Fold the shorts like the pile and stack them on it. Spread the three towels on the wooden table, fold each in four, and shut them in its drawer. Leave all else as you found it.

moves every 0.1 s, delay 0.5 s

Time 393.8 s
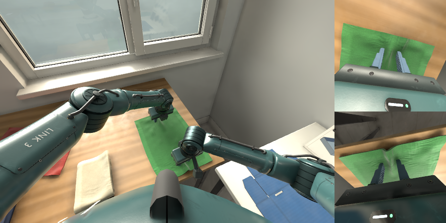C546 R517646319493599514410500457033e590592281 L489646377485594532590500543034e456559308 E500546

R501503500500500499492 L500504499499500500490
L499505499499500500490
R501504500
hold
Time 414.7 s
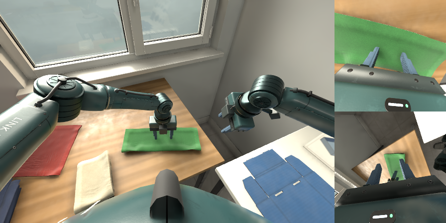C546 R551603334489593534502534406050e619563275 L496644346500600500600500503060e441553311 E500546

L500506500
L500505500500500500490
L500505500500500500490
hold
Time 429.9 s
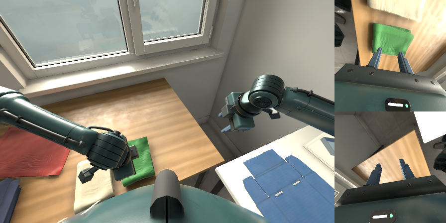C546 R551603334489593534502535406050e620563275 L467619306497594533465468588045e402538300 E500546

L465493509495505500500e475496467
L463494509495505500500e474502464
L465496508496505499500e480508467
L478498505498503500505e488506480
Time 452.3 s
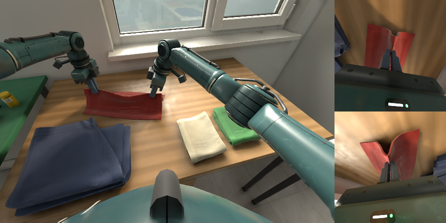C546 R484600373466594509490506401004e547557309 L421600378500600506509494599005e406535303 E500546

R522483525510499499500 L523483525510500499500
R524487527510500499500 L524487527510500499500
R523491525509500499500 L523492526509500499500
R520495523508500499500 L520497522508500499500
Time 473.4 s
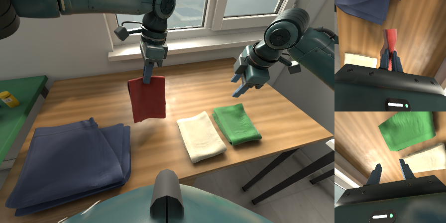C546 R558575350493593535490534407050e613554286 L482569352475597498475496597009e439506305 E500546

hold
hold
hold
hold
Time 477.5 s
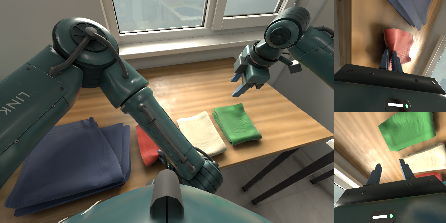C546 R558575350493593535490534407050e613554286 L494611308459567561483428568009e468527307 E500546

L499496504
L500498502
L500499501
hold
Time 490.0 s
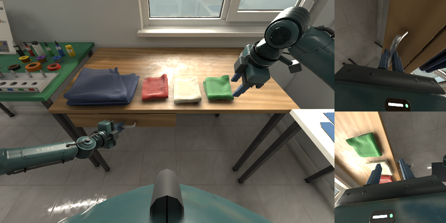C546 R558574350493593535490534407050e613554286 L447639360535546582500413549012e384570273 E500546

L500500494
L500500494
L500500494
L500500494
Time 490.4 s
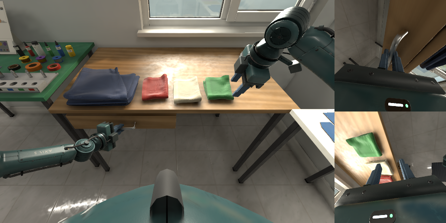C546 R558574350493593535490534407050e613554286 L447639357535546582500413549012e383570272 E500546

L500500494
L500500494
L500500494
L500500494
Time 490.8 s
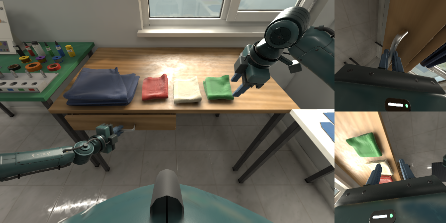C546 R558574350493593535490534407050e613554286 L447639355535546582500413549012e382569270 E500546

L500500494
L500500494
L500500494
L500500494
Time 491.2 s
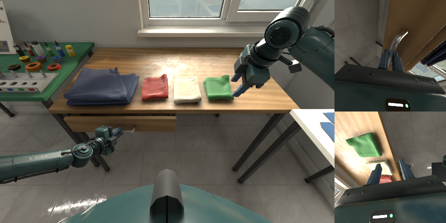C546 R558574350493593535490534407050e613554286 L447639352535546582500413549012e381569269 E500546

L500500494
L500500494
L500500494
L500500494
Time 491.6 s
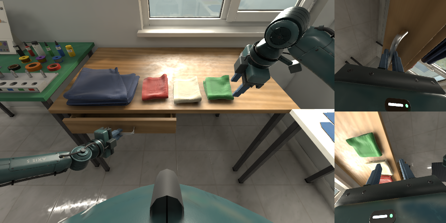C546 R558574350493593535490534407050e613554286 L447639350535546582500413549012e380569268 E500546

L500500493
L500500494
L500500494
L500500494
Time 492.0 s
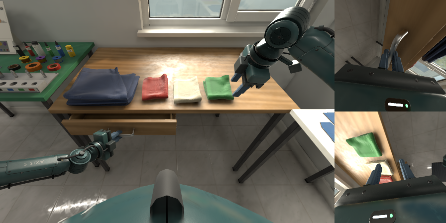C546 R558574350493593535490534407050e613554286 L447639347535546582500413549012e379569267 E500546

L500500494
L500500494
L500500494
L500500494
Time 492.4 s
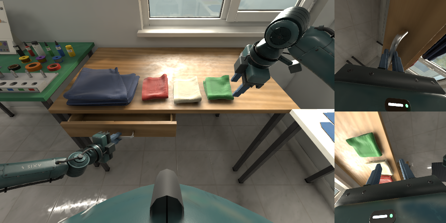C546 R558574350493593535490534407050e613554286 L447639345535546582500413549012e379569265 E500546

L500500494
L500500494
L500500494
L500500494
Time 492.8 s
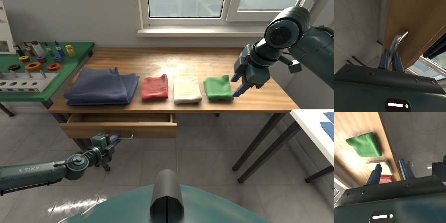C546 R558574350493593535490534407050e613554286 L447639342535546582500413549012e378569264 E500546

L500501493
L500501493
L500501494
L500501494
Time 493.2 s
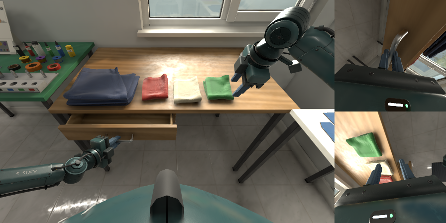C546 R558574350493593535490534407050e613554286 L447639340535546582500413549012e377569263 E500546

L500501494
L500501494
L500501494
L500501493
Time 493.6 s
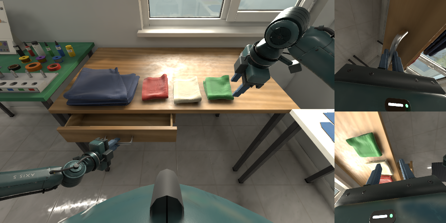C546 R558574350493593535490534407050e613554286 L447639337535546582500413549012e377568261 E500546

L500501493
L500501494
L500501494
L500501494
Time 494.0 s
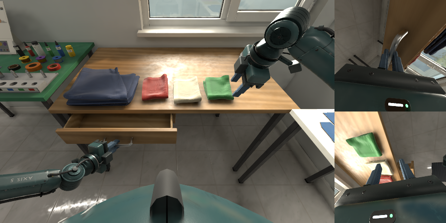C546 R558574350493593535490534407050e613554286 L447639335535546582500413549012e376568260 E500546

L500501494
L500501494
L500501493
L500501493
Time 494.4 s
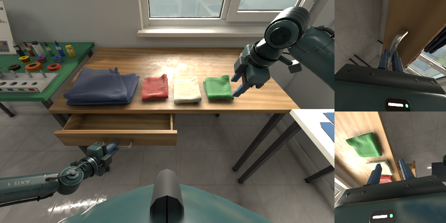C546 R558574350493593535490534407050e613554286 L447639332535546582500413549012e376568259 E500546

L500501494
L500501494
L500501494
L500501494
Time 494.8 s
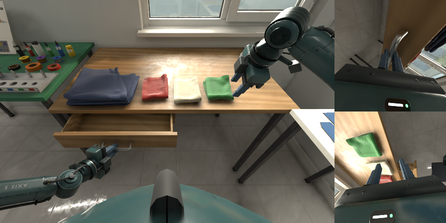C546 R558574350493593535490534407050e613554286 L447639330535546582500413549012e375568257 E500546

L499501494
L500501493
L500501494
L500501494
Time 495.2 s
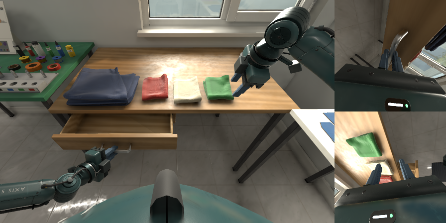C546 R558574350493593535490534407050e613554286 L447639327535546582500413549012e375568257 E500546

L500501494
L499501494
L499501494
L499501494
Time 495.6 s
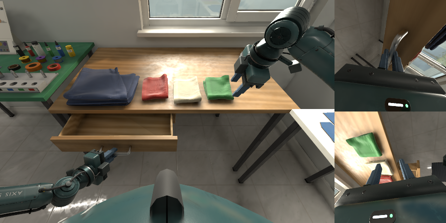C546 R558574350493593535490534407050e613554286 L447639325535546582500413549012e374567255 E500546

L500501493
L499501493
L499501494
L499501494
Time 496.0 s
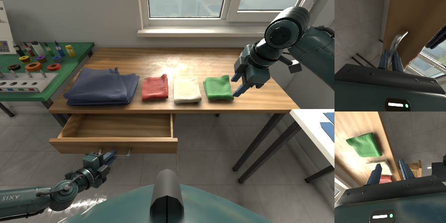C546 R558574350493593535490534407050e613554286 L447639322535546582500413549012e374567254 E500546

L499501494
L499501494
L499501494
L499501494
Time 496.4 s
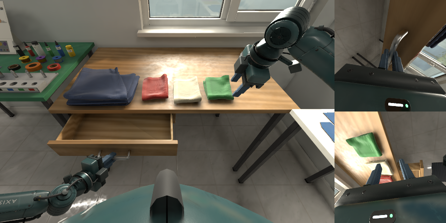C546 R558574350493593535490534407050e613554286 L447639320535546582500413549012e373567253 E500546

L499501494
L499501493
L499501493
L499501494
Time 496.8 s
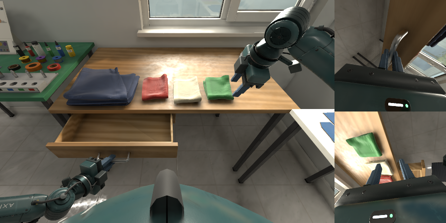C546 R558574350493593535490534407050e613554286 L447639317535546582500413549012e373567252 E500546

L499501494
L499501494
L499501494
L499501494
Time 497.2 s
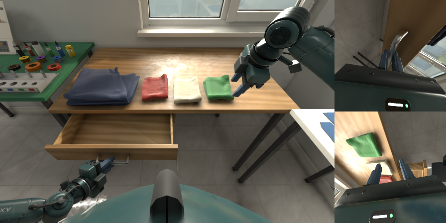C546 R558574350493593535490534407050e613554286 L447639315535546582500413549012e373566251 E500546

L499501494
L499501494
L499501494
L499501494
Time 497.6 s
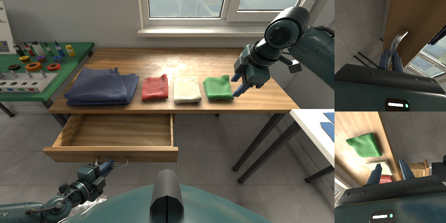C546 R558574350493593535490534407050e613554286 L447639312535546582500413549012e372566250 E500546

L499501494
L499501494
L499501494
L499501494
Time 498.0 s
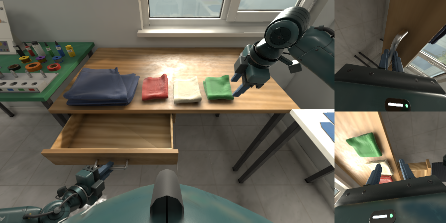C546 R558574350493593535490534407050e613554286 L447639310535546582500413549012e372566249 E500546

L499501494
L499501494
L499501493
L499501493
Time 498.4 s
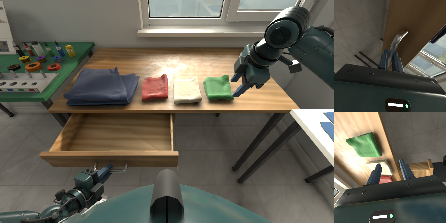C546 R558574350493593535490534407050e613554286 L447639307535546582500413549012e372566248 E500546

L499501494
L499501494
L499501494
L499501494
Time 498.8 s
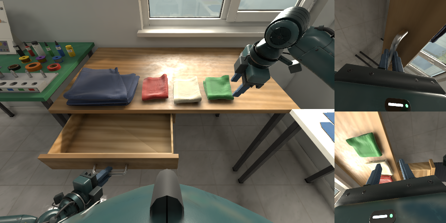C546 R558574350493593535490534407050e613554286 L447639305535546582500413549012e371566247 E500546

L499501494
L499501494
L499501494
L499501494
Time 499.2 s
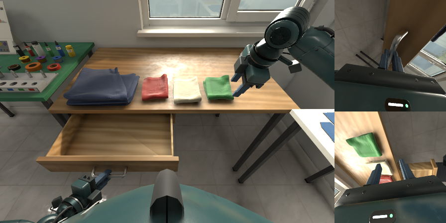C546 R558574350493593535490534407050e613554286 L447639302535546582499413549012e371565246 E500546

L499501494
L499501494
L499501494
L499501494
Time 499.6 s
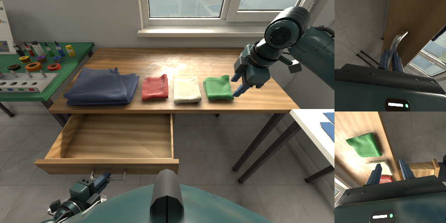C546 R558574350493593535490534407050e613554286 L447639300535546582499413549012e371565246 E500546

L499501494
L499501494
L499501494
L499501493
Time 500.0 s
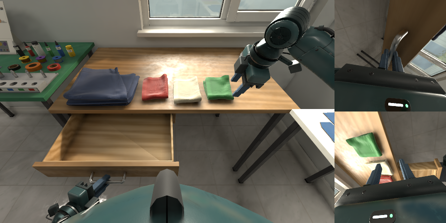C546 R558574350493593535490534407050e613554286 L447639297535546582499413549012e371565245 E500546

L499501493
L499501494
L499501495
L499501495
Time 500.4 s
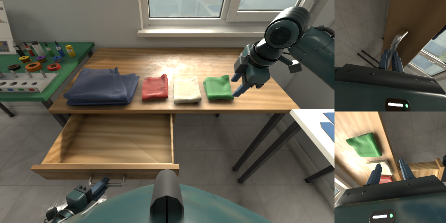C546 R558574350493593535490534407050e613554286 L447639295535546582499413549012e371565244 E500546

L499501496
hold
hold
L500500500500500500500
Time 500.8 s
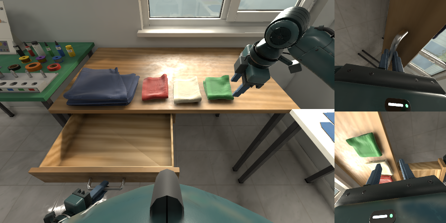C546 R558574350493593535490534407050e613554286 L447639292535546582499413549012e371565243 E500546

hold
hold
hold
hold
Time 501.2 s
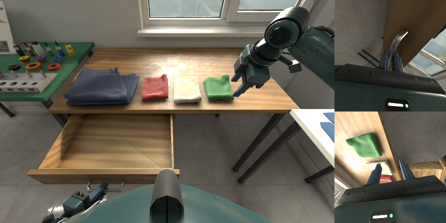C546 R558574350493593535490534407050e613554286 L447639291535546582499413549012e371565243 E500546

L500500500500500500514
L500500500500500500505
hold
hold
L500500500500500500517
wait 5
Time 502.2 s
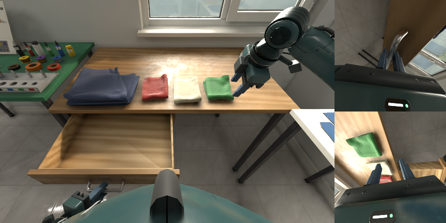C546 R558574350493593535490534407050e613554286 L447639291535546582499413549017e371565243 E500546

hold
hold
hold
hold
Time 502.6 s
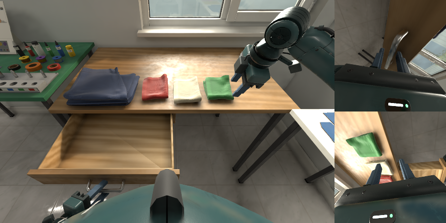C546 R558574350493593535490534407050e613554286 L447639291535546582499413549034e371565243 E500546

L499499497
L496497491
L494494487
L493491486
L494493488
hold
L500499500
hold
L500500500
